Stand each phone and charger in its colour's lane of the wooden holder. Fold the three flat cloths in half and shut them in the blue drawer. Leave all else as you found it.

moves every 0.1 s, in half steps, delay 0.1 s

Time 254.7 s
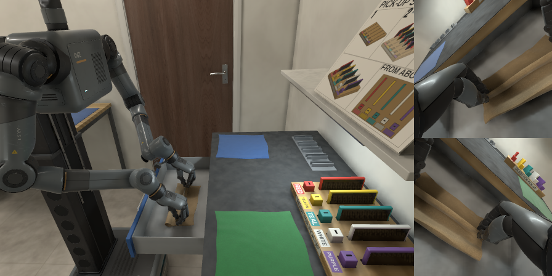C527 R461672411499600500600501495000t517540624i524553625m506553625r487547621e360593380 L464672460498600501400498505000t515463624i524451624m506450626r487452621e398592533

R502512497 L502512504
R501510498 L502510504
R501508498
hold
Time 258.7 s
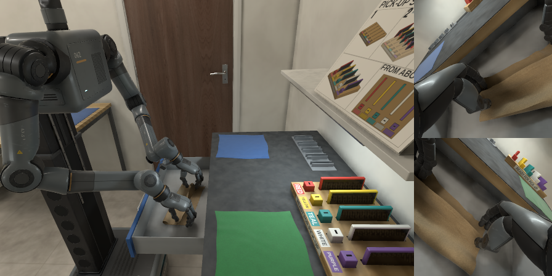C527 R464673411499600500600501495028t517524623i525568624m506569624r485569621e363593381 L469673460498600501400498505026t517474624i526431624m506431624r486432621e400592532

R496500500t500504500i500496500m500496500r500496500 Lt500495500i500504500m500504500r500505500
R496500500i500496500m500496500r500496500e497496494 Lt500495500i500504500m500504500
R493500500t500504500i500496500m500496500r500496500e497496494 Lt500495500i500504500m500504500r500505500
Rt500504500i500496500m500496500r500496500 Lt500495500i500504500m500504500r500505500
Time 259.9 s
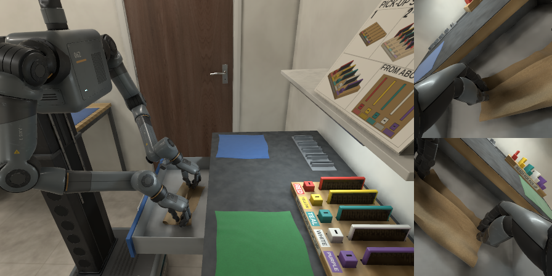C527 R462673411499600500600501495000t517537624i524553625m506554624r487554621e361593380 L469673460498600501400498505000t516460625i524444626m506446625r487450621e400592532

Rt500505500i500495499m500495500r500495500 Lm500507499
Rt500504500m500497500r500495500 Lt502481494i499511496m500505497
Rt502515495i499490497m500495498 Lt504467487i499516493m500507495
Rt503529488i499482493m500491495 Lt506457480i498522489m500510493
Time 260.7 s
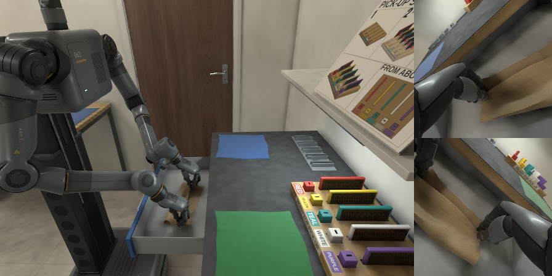C527 R462673411499600500600501495000t516539624i524551625m506551626r487547621e361593380 L469673460498600501400498505000t516458625i524446626m506447625r487452621e400592532

R500496500501500498500 L500496500
R502488501 L502488501499500497500e505496507
R503482499500500496500 L504482500499500495500
R504480500500500493500 L505480499500500493500
R504480500500500493500 L507480500500500493500
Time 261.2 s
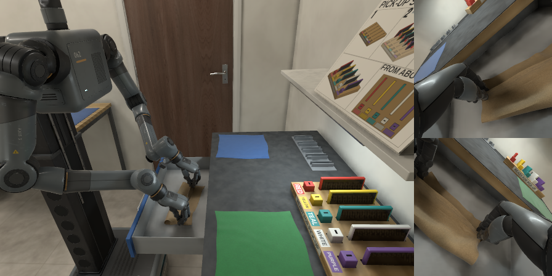C527 R462670411501600500600499495000t516540624i524551625m506551625r487547621e359592379 L470670460501600500400501505000t516457625i524446626m506447625r487452621e400591533

R507482500500500493500 L509482501500498493500
R510486499500500493500 L512486500498498492500
R512492500500502493500 L513492498498500492500
R512494500501502491500 L514496499501500491500
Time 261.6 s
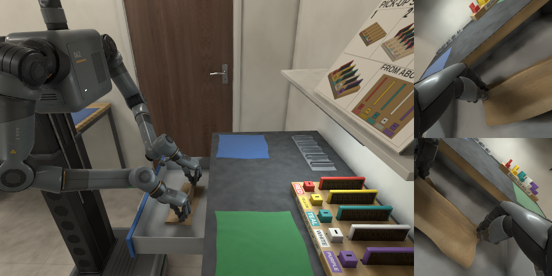C527 R464667411507600500600493495000t516540624i524551625m506551625r487547621e358592380 L472667460507600499400507504000t516457625i524446626m506447625r487452621e400591534

R513498501501500491500 L517498498501500491500
R513500501500500493500 L517500498500500493500
R514500499500500493500 L517500498500500493500
R514502499499500490500 L517500498499500490500
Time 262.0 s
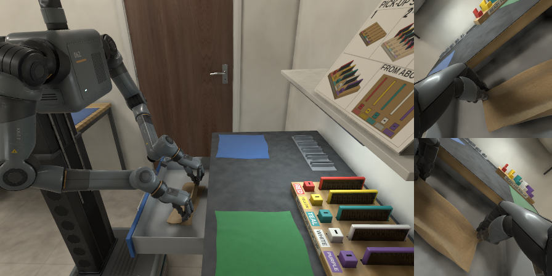C527 R467666411512599500599488495000t516540624i524550625m506551625r487547621e358593382 L475667459512599500401512504000t516457625i524446626m506447625r487452621e401591533

R514502499499500490500 L517500498499500490500
R512500500500500493500 L517500498500500493500
R512500500500500493500 L516500500500500493500
R509500501501500494500 L512500500500500493500
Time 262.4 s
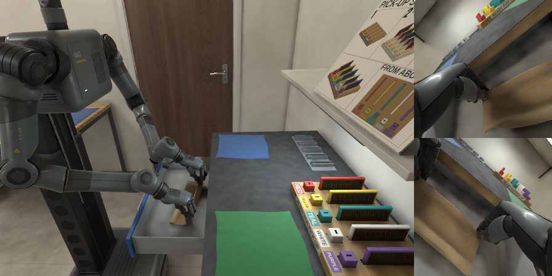C527 R471666411519598499598481495000t516540624i524550625m506551625r487547621e359594386 L479667459519598499402519504000t515458625i524446626m506447625r487452621e402591531

R504500500 L506500501
hold
L500500500
hold
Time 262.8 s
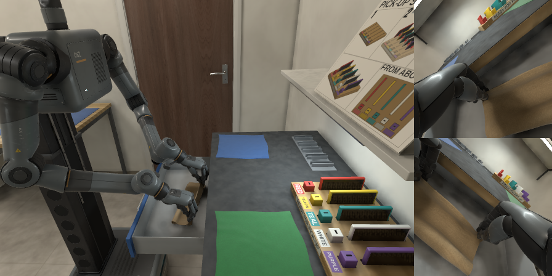C527 R472667411521598500598479495000t516540624i524550625m506551625r487547621e359594386 L481667459521598499402521504000t515458625i524446626m506447625r487452621e402591531

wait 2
R496492500 L497492501
R491486499 L496484500
R488482500498500499500 L496482500
R488482500 L496482500e503496511
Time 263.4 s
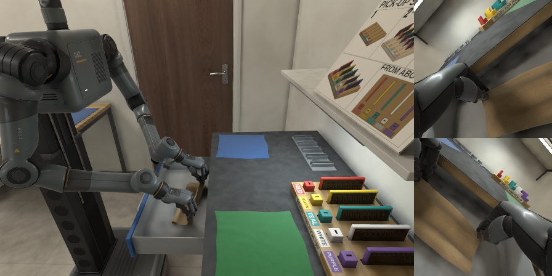C527 R471665411521598500598479495000t516540624i524550625m506551625r487547621e357593385 L480665459521598499402521504000t515458625i524446626m506447625r487452621e401591532

R490482501 L496482500
R490484501 L496484500
R490486501 L495486501
R493486500e494496487 L497486501
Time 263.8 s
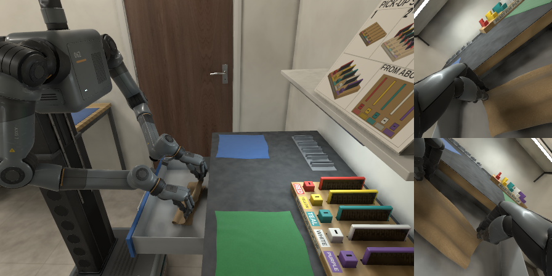C527 R468661411521598499598479495000t516540624i524550625m506551625r487547621e354592384 L479661459521598499402521504000t515458625i524446626m506447625r487452621e401590534

R496490500 L498492499502502501500
hold
L500500500500500500500
hold
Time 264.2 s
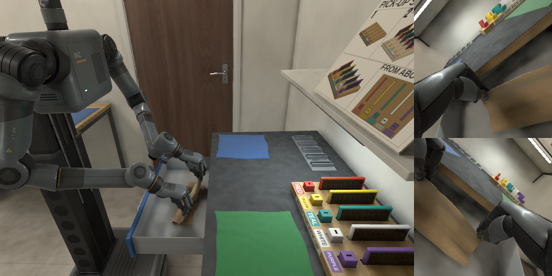C527 R468659411521598499598479495000t516540624i524550625m506551625r487547621e354592383 L479660459521598499402521505000t515458625i524446626m506447625r487452621e401590534

hold
hold
R496492500499500502500 L493492500499500502500
R488486500500500504500 L483484502
R486482501500500504500 L480480502500500504500
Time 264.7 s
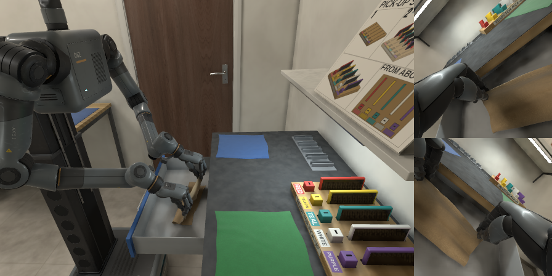C527 R467658411520598499598480495000t516540624i524550625m506551625r487547621e353591382 L478658459520598499402520505000t515458625i524446626m506447625r487452621e400590536

R483482502500500504500 L478482501
R485482503 L478482501501500503500
R486484501500500504500 L478482501500500504500
R486484501 L480482502500500504500
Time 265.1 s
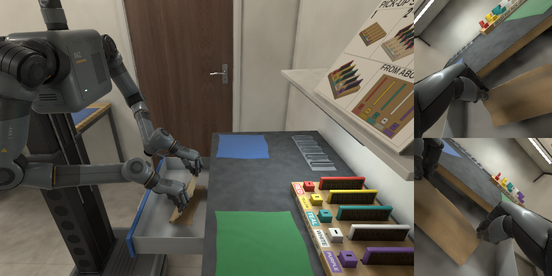C527 R463654411518598499598482495000t516540624i524550625m506551625r487547621e351590379 L473654459518598499402518505000t515458625i524446626m506447625r487452621e398590538

R486484501500500504500 L478484501501500503500
R483486502 L477486500501500503500
R483486502500500504500 L477488500500500504500
R481488501500500504500 L476490502500500504500e494496510
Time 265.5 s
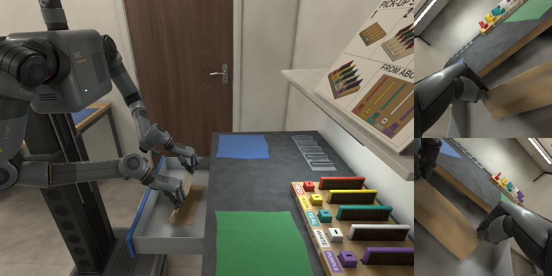C527 R460651411515599499599485495000t516540624i524550625m506551625r487547621e348588378 L468651460515599499401515505000t515457625i524446626m506447625r487452621e395590540

R481490501500500504500 L474492501500500504500
R478494501 L474494501
R478496501501500503500 L471498502501500503500
R478498501502500504500 L471498502502500504500
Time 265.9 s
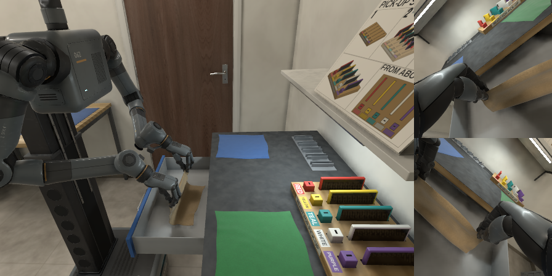C527 R455650411512599498599488495000t516540624i524550625m506551625r487547621e345587377 L463649460512599498401512505000t515457625i524446626m506447625r487452621e393589542

R478502501500500504500 L472502500501500505500
R479506500 L475504499
R479508500501502503500 L476506502
R480510502 L473510503
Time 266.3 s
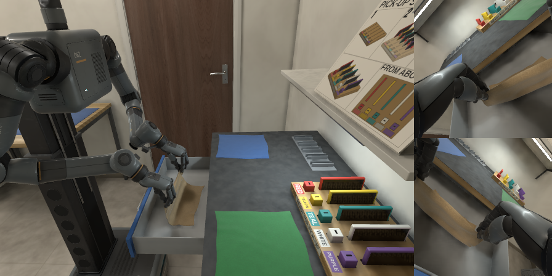C527 R451650411509600499599491495000t516540624i524550625m506551625r487547621e342585377 L457650460510600499401510505000t515457625i524446626m506447625r487452621e390589542

R480512502 L474512501499500502500
R481514501 L476514502e493498505
R484516500 L478516501e494498503
R486516501 L478518501e492500502
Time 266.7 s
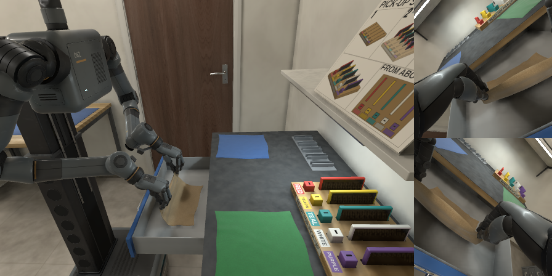C527 R447653412509600499599491495000t516540624i524550625m506551625r487547621e339584379 L451652460509600499401509505000t515457625i524446626m506447625r487452621e387589543

R486516501 L478518501
R484518500 L478518501
R484516500 L479518500
R486514501 L481516501
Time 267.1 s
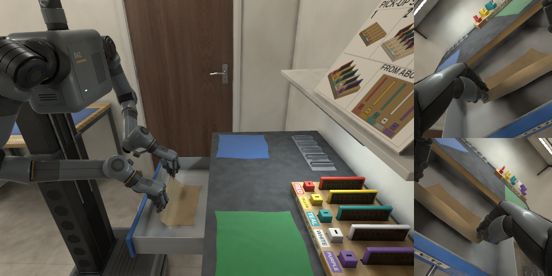C527 R443656412509600499599491495000t516540624i524550625m506551625r487547621e337583380 L447656461509600499401509505000t515457625i524446626m506447625r487452621e385589544

R490512501 L486512501
L493506500
R498502499
Re504500489
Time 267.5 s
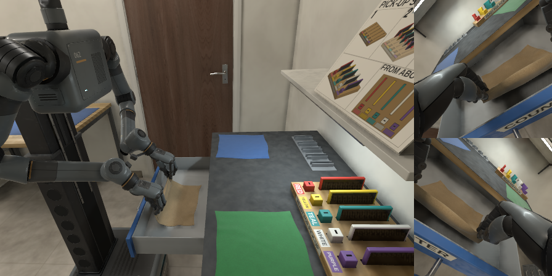C527 R442658412509600499599491495000t516540624i524550625m506551625r487547621e336583381 L444658461509600499401509505000t515457625i524446626m506447625r487452621e383589543

L500500500
hold
hold
hold
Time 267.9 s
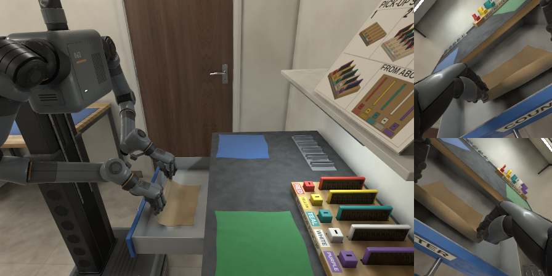C527 R442658412509600499599491495000t516540624i524550625m506551625r487547621e336583380 L444658461509600499401509505000t515457625i524446626m506447625r487452621e383590544

R509500501 L509500501501500498500
R519500499499500497500 L519500499500500496500
R522500499499500495500 L524500498501500494500
R522500499500500493500 L523500500501500494500
R522500499500498493500 L522500499500500493500
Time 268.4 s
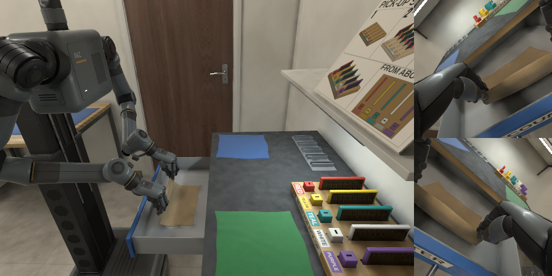C527 R445659412511599499599489495000t516540624i524550625m506551625r487547621e338584381 L448658461512599499401512505000t515457625i524446626m506447625r487452621e385590542

R522500499501498494500 L520500498
R519500499501500494500 L522500499500498496500
R521500500500500493500 L522498499501500494500
R522500499499500495500 L522498499500500493500e515498497
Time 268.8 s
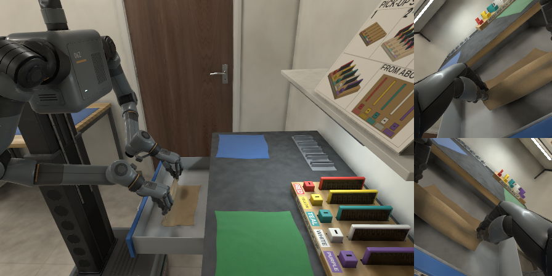C527 R450659412516599499599484495000t516540624i524550625m506551625r487547621e340586382 L453658460516599500401516504000t515457625i524446626m506447625r487452621e387591541

R522500499499500495500 L521500500500500493500
R522500499501500494500 L521502500
R519502499501500494500 L522502499500500496500
R520500498500500496500 L522500499500500493500
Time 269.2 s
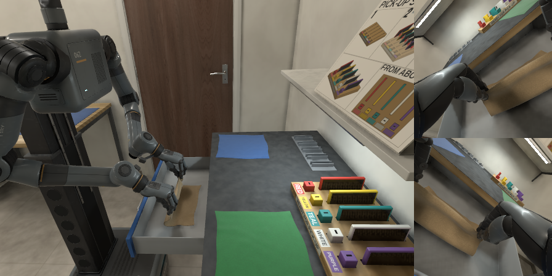C527 R454659412520598499598480496000t516540624i524550625m506551625r487547621e342587383 L457659460520598499402520505000t515457625i524446626m506447625r487452621e389590541

R522502499499500495500 L522500499500500493500
R522502499499500495500 L522502499500500496500
R521502500500500496500 L522502499500500496500
R522502499500500496500 L521502500499500495500
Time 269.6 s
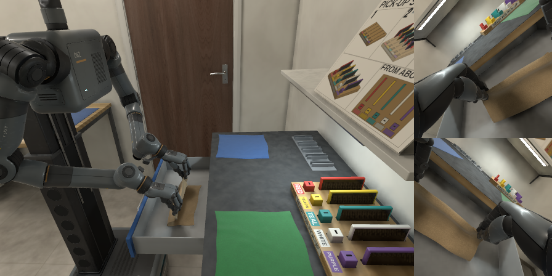C527 R459659411524597498597476496000t516540624i524550625m506551625r487547621e346589386 L462659460524597500403524505000t515457625i524446626m506447625r487452621e392591539

R522502499501500494500 L522502499499500495500
R520504498500502496500 L522502499500500496500
R519504499500500496500 L521502500500500496500
R521504500499500495500 L521504500499500495500
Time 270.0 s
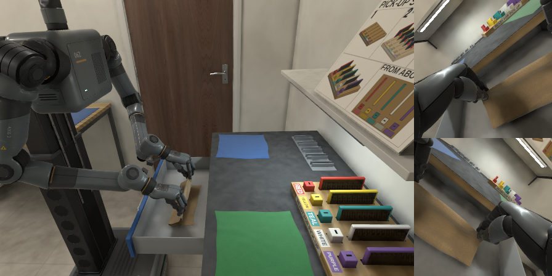C527 R464660411527596499596473496000t516540624i524550625m506551625r487547621e348591388 L467659460528596499404528505000t515458625i524446626m506447625r487452621e394591538

R519504499499500495500 L519506499499500495500
R510512499 L513510498
R500518500e504502505 L503516499e510500494
R493516500501500503500e503500495 L495516501501500503500
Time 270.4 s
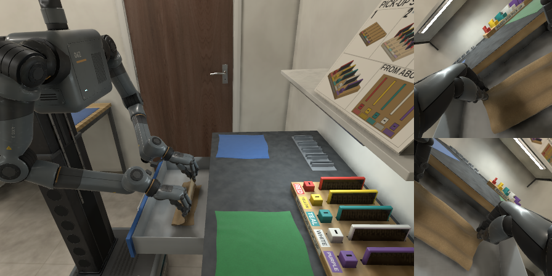C527 R467662411530595498595470496000t516540624i524550625m506551625r487547621e350592391 L471661459530595499405530505000t515458625i524446626m506447625r487452621e396591536

R489512498501500505500e502500489 L490514501501500505500
R488508500500502507500 L488510500500500507500
R487508502500500507500 L486508501499500509500
R488508500501500510500 L487508502499500509500
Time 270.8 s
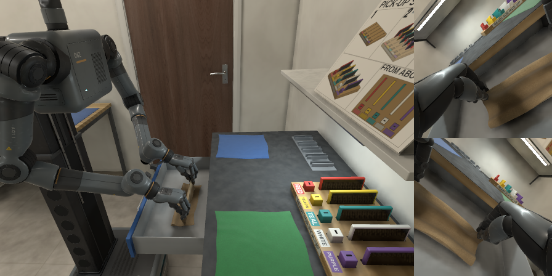C527 R465664411526597498596474496000t516540624i524550625m506551625r487547621e350592388 L468664459526596499404526505000t515458625i524446626m506447625r487452621e395591536

R491508499501500510500 L490510501502500508500
R493508500500500507500 L491508499502500508500
R494508499500500507500 L493508500500500507500
R495508501499500509500 L495508501499500509500
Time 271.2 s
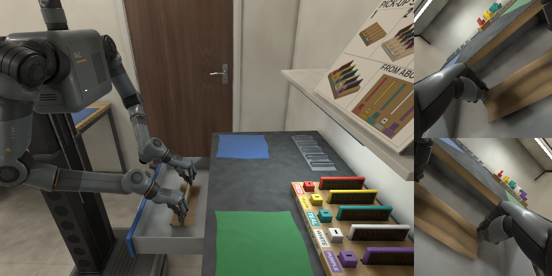C527 R463666411520598499598480496000t516540624i524550625m506551625r487547621e351591385 L466666460520598500402520505000t515457625i524446626m506447625r487452621e395592536

R496508502499500509500 L497508501499500509500
R497508501500500507500 L500508500500500507500
R498508499502500508500 L500508500500500507500
R498508499501500510500 L497508501502500508500
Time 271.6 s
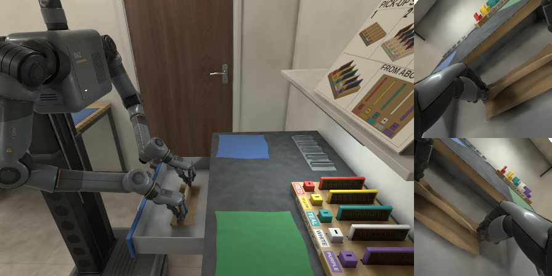C527 R462668411514599499599486496000t516540624i524550625m506551625r487547621e354592382 L465668460514599500401514505000t515457625i524446626m506447625r487452621e395592535

R500508500499500509500 L498508499501500510500
R500508500500500507500 L498508499499500509500
R499508502500500507500 L498508499500498507500
R499508502499500509500 L500508500500500507500
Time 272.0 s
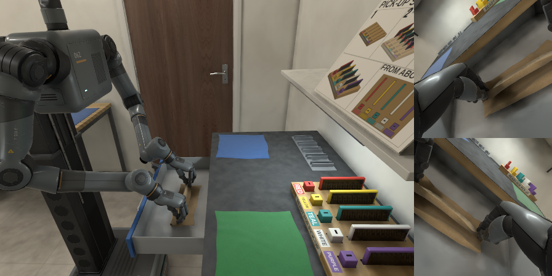C527 R461670411508600500600492496000t516540624i524550625m506551625r487547621e356592381 L465670460508600500400508505000t515457625i524446626m506447625r487452621e396592534

R500510500499500509500 L500508500500500507500
R501510498500502507500 L502508501500500507500
R501508498500502507500 L503506499500500507500
R502506501 L502506501501500505500
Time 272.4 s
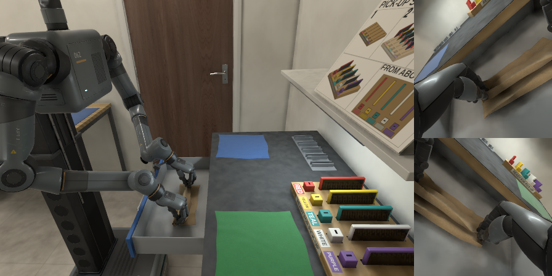C527 R461672411502600500600498495000t516540624i524550625m506551625r487547621e359592380 L465672460503600500400503505000t515457624i524446626m506447625r487452621e397592534

R502504501500500504500 L499504502500500504500
L500502500
hold
hold
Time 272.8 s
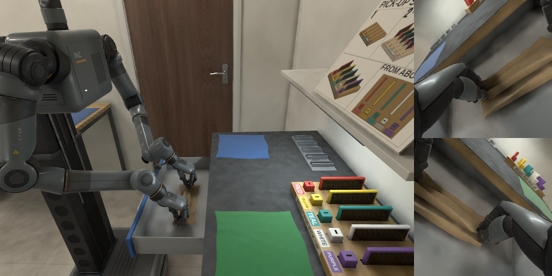C527 R461672411499600500600501495000t516540624i524550625m506551625r487547621e360593380 L465672460500600500400500505000t515457624i524445626m506447625r487452621e397592533

hold
R497488498501500498500 L497488501501500498500
R494476499500500496500 L493476500
R493470500 L493470500500500496500
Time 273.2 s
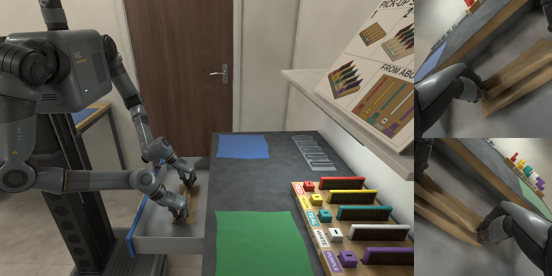C527 R461670411501600500600499495000t516540624i524550625m506551625r487547621e358592379 L464670460501600501400501505000t516457624i524445626m506447625r487452621e397592534

R495470501500500496500 L493470500e496494514
R495470501500500496500 L493472500499500497500e498494515
R496470500500500496500 L494472499499500497500e495496513
R496470500 L493472500500500496500e494498510
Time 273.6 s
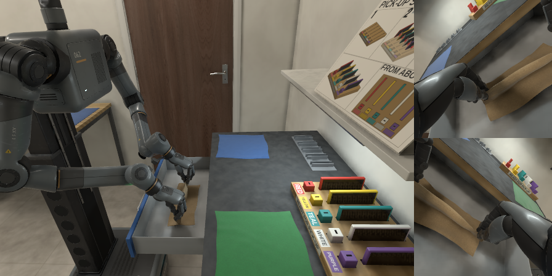C527 R460664411504600500600496495000t516540624i524550625m506551625r487547621e356591378 L463665460503600500400503505000t516457624i524446626m506447625r487452621e396591537

R493472500499500497500 L493470500500500496500
R491472499500500496500 L491472499499500497500
R488472500500500496500 L488472500499500497500
R486474501499500497500 L486474501
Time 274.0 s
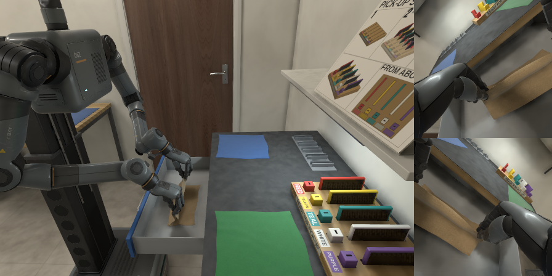C527 R458657411507600500600493495000t516540624i524550625m506551625r487547621e351589377 L461657460506600500400506505000t516457624i524446626m506447625r487452621e394590540

R486476501499500497500 L484476500499500497500
R481478501 L481478501
R478480501 L478480501501500498500
R474486501 L476486502
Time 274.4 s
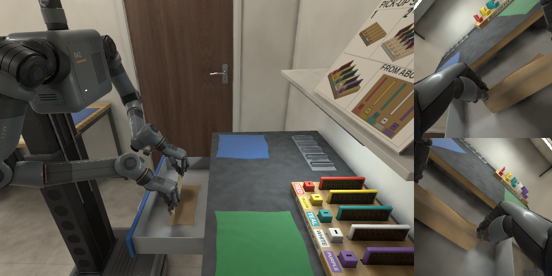C527 R454652411508600500600492496000t516540624i524550625m506551625r487547621e346587376 L457652460508600500400508505000t516457624i524446626m506447625r487452621e391590542

R474494501499500497500 L472494500501500498500
R473504503e477488500 L472504500
R473512503 L474512501
R474516501 L476518502e493498505
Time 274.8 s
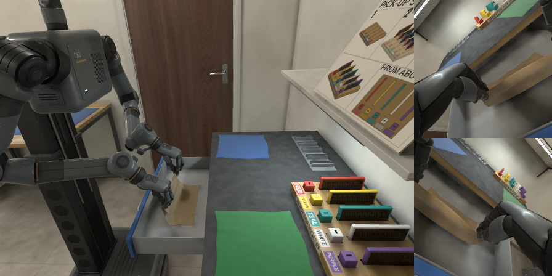C527 R448653412509600500599491496000t516540624i524550625m506551625r487547621e341584376 L451653460509600500400509505000t516457624i524446626m506447625r487452621e387590543

R477520500 L476520502
R478520501 L478520501
R478520501 L478518501
R481516501 L481516501
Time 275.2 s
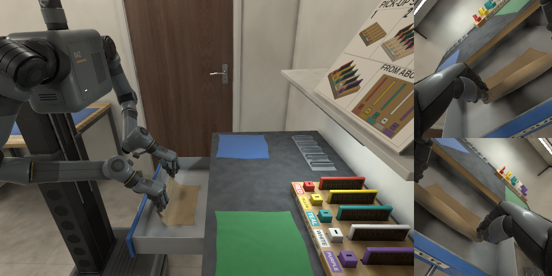C527 R443657412509600500599491496000t516540624i524550625m506551625r487547621e338583378 L446657461509600500400509505000t516457624i524446626m506447625r487452621e385589543

R487512499 L486512501
R493506500 L493508500
R497502501
R500500500 L500500500
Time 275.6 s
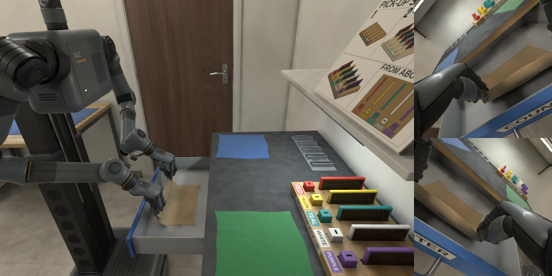C527 R441658412509600500599491496000t516540624i524550625m506551625r487547621e336582379 L445659461509600500400509505000t516457624i524446626m506447625r487452621e384590543

hold
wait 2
R507502500500500496500 L507502500500500496500
R517506498500500493500 L514504499498500492500
R520508498500500493500 L519506499499500490500
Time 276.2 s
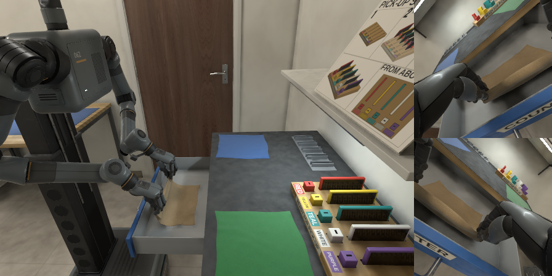C527 R442659412511599500599489496000t516540624i524550625m506551625r487547621e337583380 L445659461511599500401511505000t516457624i524446626m506447625r487452621e384590543

R519506499501500491500 L519508499499500490500
R516508500499502490500 L519508499499500490500
R516506500499502490500 L517506498499500490500
R517506498499500490500 L517506498498500492500
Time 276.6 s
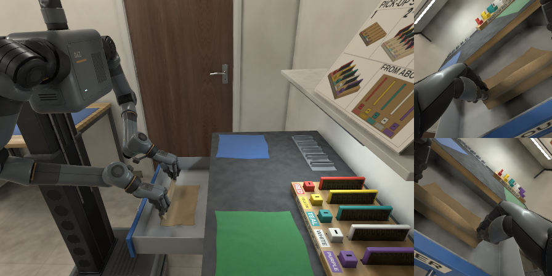C527 R447660412517598499598483495000t516540624i524550625m506551625r487547621e337585385 L450660461518598499402518505000t515457625i524446626m506447625r487452621e386590542

R517506498501500491500 L517506498500500493500
R519506499501500491500 L519504499501500491500
R519506499499500490500e506508522 L519506499499500490500
R517506498499500490500e506506517 L519504499499500490500
